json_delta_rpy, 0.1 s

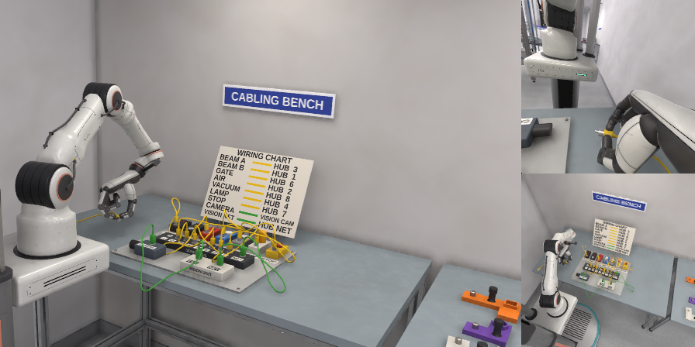R 475 162 69, -28 -27 -92, -85 51 11, 0, tips 25 50 154, 27 80 156, 9 64 88, -15 61 79, -32 60 72. Base. Camera -796 -1127 671, 85 48 -22, 50 -87 6

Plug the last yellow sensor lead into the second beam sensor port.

{"arm": {"position": {"x": 2.2, "y": 2.9, "z": 9.5}, "rotation": {"roll": 6.0, "pitch": -0.1, "yaw": -1.9}, "thumb": {"thumb_x": 0.0, "thumb_y": 2.1, "thumb_z": -1.1}, "index": {"index_x": 0.3, "index_y": -2.1, "index_z": -1.1}}}
